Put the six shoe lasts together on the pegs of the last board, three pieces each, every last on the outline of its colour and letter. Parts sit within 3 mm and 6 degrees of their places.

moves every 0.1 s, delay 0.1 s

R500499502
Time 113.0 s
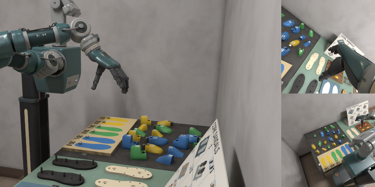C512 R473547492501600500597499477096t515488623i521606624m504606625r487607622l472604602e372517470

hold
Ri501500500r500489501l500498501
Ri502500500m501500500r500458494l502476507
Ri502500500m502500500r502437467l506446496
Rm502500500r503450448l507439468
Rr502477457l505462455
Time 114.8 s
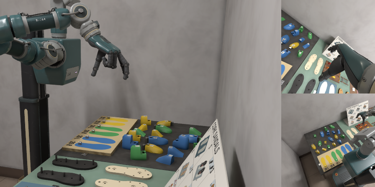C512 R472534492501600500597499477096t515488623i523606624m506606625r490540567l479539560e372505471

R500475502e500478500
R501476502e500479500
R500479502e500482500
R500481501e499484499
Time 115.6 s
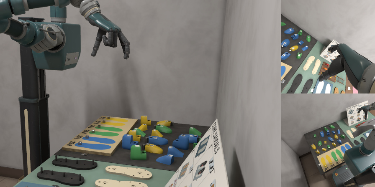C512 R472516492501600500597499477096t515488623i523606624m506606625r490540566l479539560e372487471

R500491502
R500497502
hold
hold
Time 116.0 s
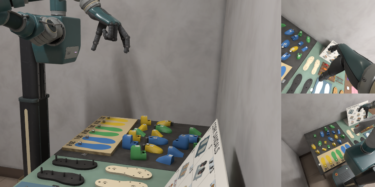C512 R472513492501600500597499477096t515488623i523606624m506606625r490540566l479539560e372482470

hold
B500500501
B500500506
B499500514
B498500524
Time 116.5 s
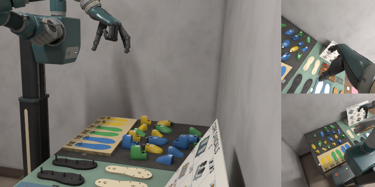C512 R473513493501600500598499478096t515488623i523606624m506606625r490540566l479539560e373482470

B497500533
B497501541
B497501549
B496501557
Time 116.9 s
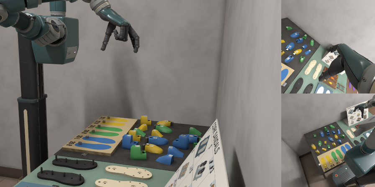C512 R482513502501600501599499488096t515488623i523606624m506606625r490540566l479539560e382482469

B495500564
B494500570
B494500575
B494501579
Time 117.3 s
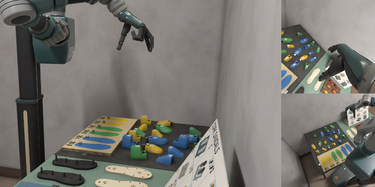C512 R495513521501600501600499506096t515488623i523606624m506606625r490540566l479539560e402482471

B494501583
B494501586
B494500588
B494500588
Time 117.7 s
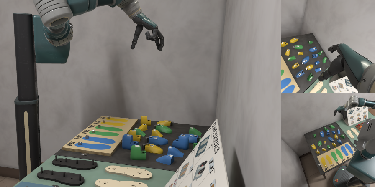C512 R507513549500600501595499530096t515488623i523606624m506606625r490540566l479539560e428482478

B494500587
B494501585
B494501583
B494501580
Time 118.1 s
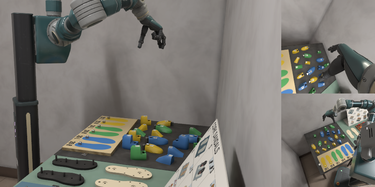C512 R512513579500600501585499552096t515488623i523606624m506606625r490540566l479539560e453482491

B494501576
B494501571
B495500564
B496500558
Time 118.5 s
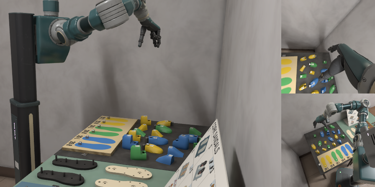C512 R510513606500600501572499569096t515488623i523606624m506606625r490540566l479539560e472482508

B497500550
B497501542
B497500533
B498500525
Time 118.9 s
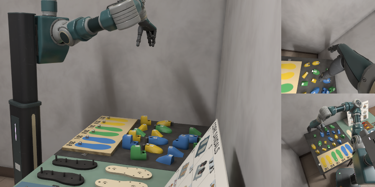C512 R506513623500600501562499578096t515488623i523606624m506606625r490540566l479539560e482482522

B499500516
hold
hold
hold
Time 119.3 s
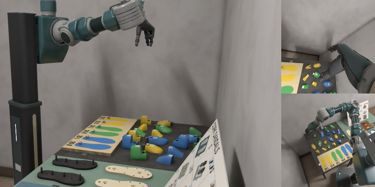C512 R504513628500600501559499581096t515488623i523606624m506606625r490540566l479539560e485482527

hold
hold
hold
R502505495500506500500t500505501i500491501m500494500
R506512488500513500500t500511501i500486501m500489500
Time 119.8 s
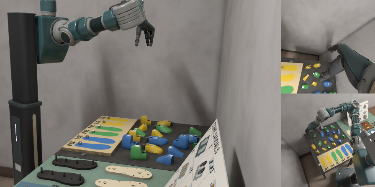C512 R504513627500600501560499580096t515488623i523605624m506606625r490540566l479539560e485482527

R510518481501521500500t500511501i501486500m500488500
R513521475501526500500t500513500i501489500m500488500
R517524470501530501500t500512500i500489500m500488500
R519526466501533501500t500512500i500494500m500488500
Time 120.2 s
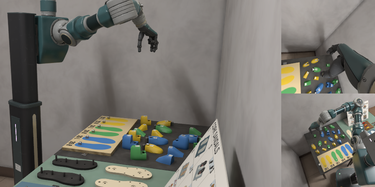C512 R510521619499600502581499558071t515503624i524587625m506591625r490540566l479539560e479478522

R521526464501535500500t500506500i500495500m500495500
R521525463501535499500t500504500m500496500
R522525462501535500500t500502500i500497500r500500499
R522524462501535500500t500510499i499494499m500495499r500500497l500500498
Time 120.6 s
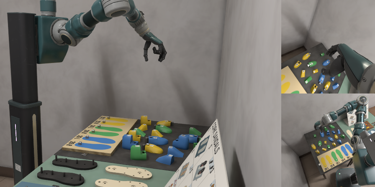C512 R519532604500600505599500514055t515512624i524581625m506582625r490540566l479539560e473471519

R523523462501535499500t500501500i500499500m500499500r500500499l501500500
R522524463501535499500i500502500r500500501
R522524463501535499500l500500501
R521525463500535499500
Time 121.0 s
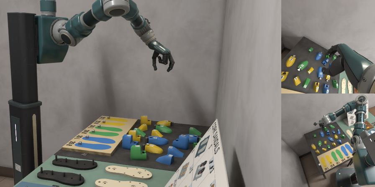C512 R529542589502600507594500465051t515514624i524580625m506580625r490540566l479539560e473470520

R521526464500535499500
R520527465501535499500
R520529466501535498500
R519531466500535498500
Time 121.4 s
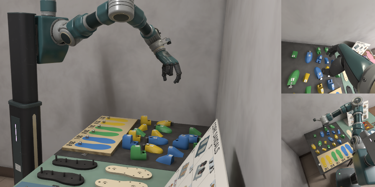C512 R538553574506600506565501424052t515513624i524581625m506581625r490540566l478539560e478475522

R517534469500535498500
R516535471500535498500
R514538474500535498500
R513541477500535498500
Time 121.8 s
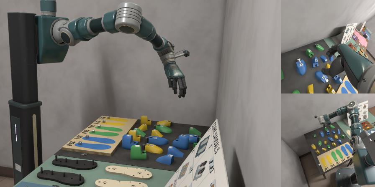C512 R546567561511599503521501402052t515513624i524581625m506581625r490540566l478539560e485485526

R511544481499534498500
R508546484499534498500
R505546489499534498500
R503545493499532498500
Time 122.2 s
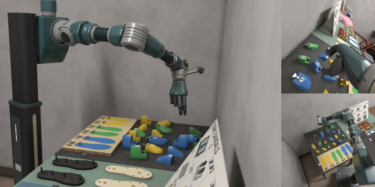C512 R551586553513599497472500404052t515513624i524581625m506581625r490540566l478539560e492503532

R501540497500527498500
R500534498500520498500
R499525499500511499500
R498518500
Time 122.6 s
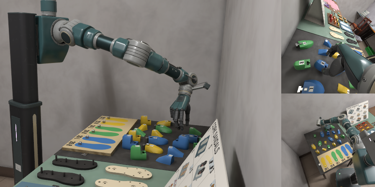C512 R553602552512599492441501420052t515513624i524581625m506581625r490540566l478539560e495520541

R498509500
hold
hold
R499499500
hold
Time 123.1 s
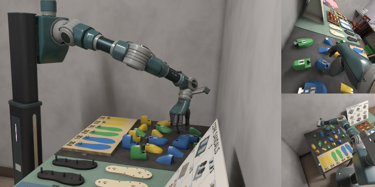C512 R552606552512599492440501420052t515513624i524581625m506581625r490540566l478539560e495524543

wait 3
R497498499
hold
R497498500
hold
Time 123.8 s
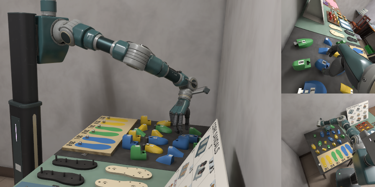C512 R552605552512599492440501420052t515513624i524581625m506581625r490540566l478539560e495523543

hold
hold
R498510500
R498520500499500499500
R497527500
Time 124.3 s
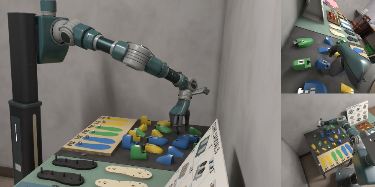C512 R552608552512599492440501420052t515513624i524581625m506581625r490540566l478539560e495524543

R498526500
R498522500
R498516500
R498507500
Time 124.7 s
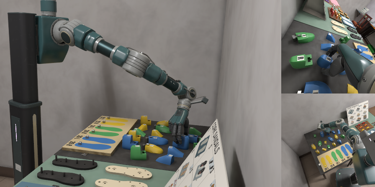C512 R552618552512599491440500420052t515513624i524581625m506581625r490540566l478539560e494531548

hold
hold
Rt500503500i500497500m500497500
Rt500506500i500495500m500495500
Rm500495500
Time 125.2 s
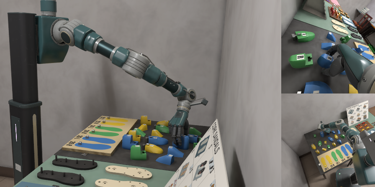C512 R552619552513599491440500420052t515513624i524580625m506580625r490540566l478539560e494533549

Rt500505500i500495500m500495500
Rt500504500i500496500m500495500
Rt500504500i500496500m500495500
Rt500499500i500496500m501500500
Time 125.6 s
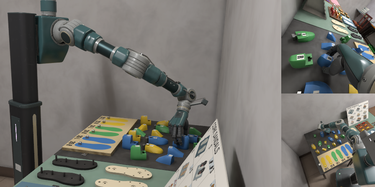C512 R552619552513599491440500420040t515519624i524574625m506574626r490540566l478539560e494533549

Ri500496501
Rt500505499i500499500m500497499
Rt501516497i499496499m499492498r500501498l501500498
Rt502525494i499491497m499488496r500500497
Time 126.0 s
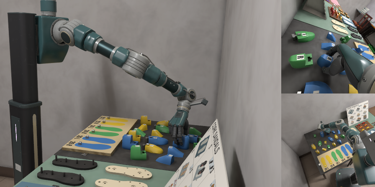C512 R552619552513599491440500420039t515519624i524571626m507574626r490540566l478539560e494533549

Rt502527493i499488497m499487496r500500497l501500497
R498498500m500486496r500500497
R498490500r500500497l501500497
R499480499r500500497
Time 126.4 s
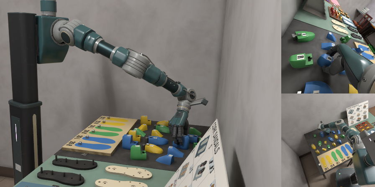C512 R552619552513599491440500420035t516522624i524571625m506572625r490540563l479539557e494533549

R499467499r500500497l500500498
R497460501500498500500r500501497l500500498
R492458509500489500500
R486461517500479500500r500501498l500501498
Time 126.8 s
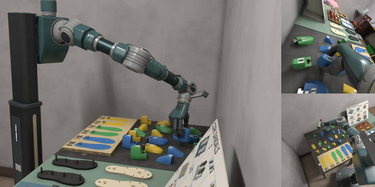C512 R552608552513599491441500420035t515521624i524571625m507572625r490540559l479539554e494525543

R481471523500471501500
R480482525500468501500
R480492527500467501500r499501499l500501499
R480496527500467500500
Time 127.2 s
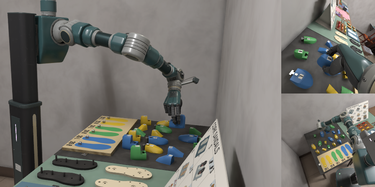C512 R546596561515599496473500404035t516521624i524571625m507572625r490541557l479540552e493512535

R480498526500466500500
R480499526500466501500r500501499l500501499
R480499526501467501500
R480499527501467500500
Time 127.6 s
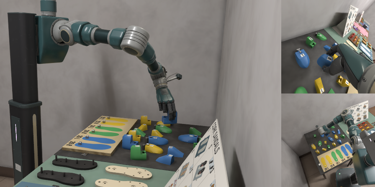C512 R538595572515599503521499402035t516521624i524571625m507572625r490542557l478541551e492506533

R480499526500467500500
R480499527500467500500
R481499527500467500500
R481499527501466500500
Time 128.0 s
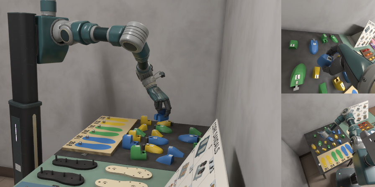C512 R530595583512599509563500422035t515521624i524571625m507572625r490542556l478542551e491503531

R481500526501466500500
R481499526500467500500
R481499527500467500500
R481499527500467500500
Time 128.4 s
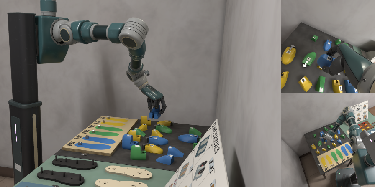C512 R522595594506599514592500460035t515521624i524571625m507572625r490542556l478542551e491499531

R481499527501467500500
R481499527501467500500
R480499527501466500500
R481499528500466500500
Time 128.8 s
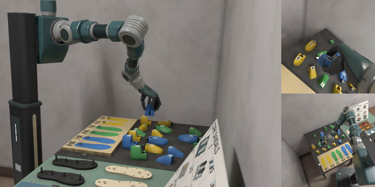C512 R514595605499599515600500507035t515521624i524571625m507572625r490542556l478542551e491497530

R482498528500467500500
R482499528501467500500
R482499527501468501500
R482499526501469501500
